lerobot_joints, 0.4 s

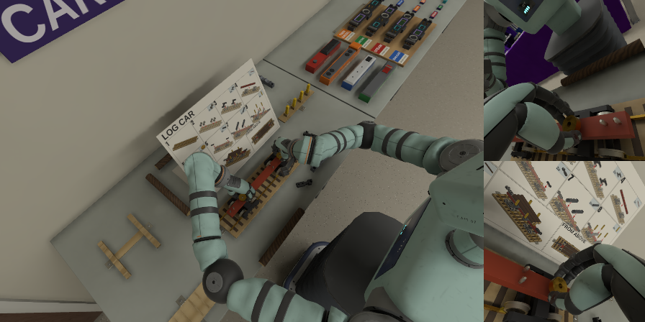R joints 55 28 -42 116 82 -156 143, 493 -97 935, 6 -2 -100, 93 -35 7, 17, tips 12 25 104, 20 54 104, 5 55 105. L joints 75 34 -51 65 158 -131 -50, 494 101 935, -5 -5 -100, 82 57 -7, 17, tips 13 -24 104, 20 -55 105, 5 -54 105. Torso joints 235. Base. Camera 269 315 1711, 35 -35 -87, -76 -65 -4
{"right_j1.pos": 54.7, "right_j2.pos": 27.7, "right_j3.pos": -42.4, "right_j4.pos": 115.7, "right_j5.pos": 81.7, "right_j6.pos": -156.0, "right_j7.pos": 143.4, "right_grip.pos": 21, "right_thumb_x.pos": 12.4, "right_thumb_y.pos": 25.1, "right_thumb_z.pos": 103.6, "right_index_x.pos": 20.1, "right_index_y.pos": 53.6, "right_index_z.pos": 104.5, "right_middle_x.pos": 5.3, "right_middle_y.pos": 55.4, "right_middle_z.pos": 104.7, "left_j1.pos": 74.8, "left_j2.pos": 34.4, "left_j3.pos": -51.1, "left_j4.pos": 65.4, "left_j5.pos": 157.9, "left_j6.pos": -131.1, "left_j7.pos": -49.7, "left_grip.pos": 21, "left_thumb_x.pos": 13.2, "left_thumb_y.pos": -24.3, "left_thumb_z.pos": 103.8, "left_index_x.pos": 19.8, "left_index_y.pos": -54.5, "left_index_z.pos": 104.9, "left_middle_x.pos": 4.7, "left_middle_y.pos": -53.7, "left_middle_z.pos": 104.9, "t1.pos": 235.0, "forward.pos": 0.0, "left.pos": 0.0, "turn_left.pos": 0.0}

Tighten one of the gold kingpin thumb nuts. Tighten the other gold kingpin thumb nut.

{"right_j1.pos": 56.3, "right_j2.pos": 29.1, "right_j3.pos": -43.9, "right_j4.pos": 115.7, "right_j5.pos": 83.4, "right_j6.pos": -155.3, "right_j7.pos": 144.6, "right_grip.pos": 5, "right_thumb_x.pos": 11.7, "right_thumb_y.pos": 25.0, "right_thumb_z.pos": 103.6, "right_index_x.pos": 21.0, "right_index_y.pos": 53.8, "right_index_z.pos": 104.7, "right_middle_x.pos": 5.4, "right_middle_y.pos": 56.4, "right_middle_z.pos": 104.7, "left_j1.pos": 75.2, "left_j2.pos": 34.5, "left_j3.pos": -51.5, "left_j4.pos": 65.4, "left_j5.pos": 158.3, "left_j6.pos": -131.4, "left_j7.pos": -49.2, "left_grip.pos": 19, "left_thumb_x.pos": 13.2, "left_thumb_y.pos": -23.1, "left_thumb_z.pos": 103.8, "left_index_x.pos": 19.8, "left_index_y.pos": -55.4, "left_index_z.pos": 105.0, "left_middle_x.pos": 4.3, "left_middle_y.pos": -53.7, "left_middle_z.pos": 104.8, "t1.pos": 234.0, "forward.pos": 0.0, "left.pos": 0.1, "turn_left.pos": 0.0}
